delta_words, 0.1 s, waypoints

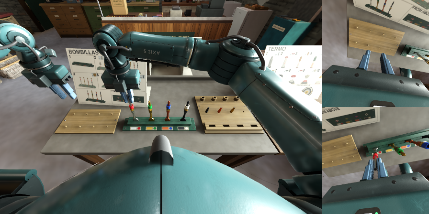R -128 308 300, 0 100 0, 100 0 0, 12. L -377 302 315, 0 100 0, 100 0 0, 30. Base. Head 0 50. Camera 492, 0 76 64, 100 0 0

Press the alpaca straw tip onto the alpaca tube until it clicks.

R right 1 down 11 tipaway 0 close 11 L down 1 away 1 ccw 1 B500500500 E500499
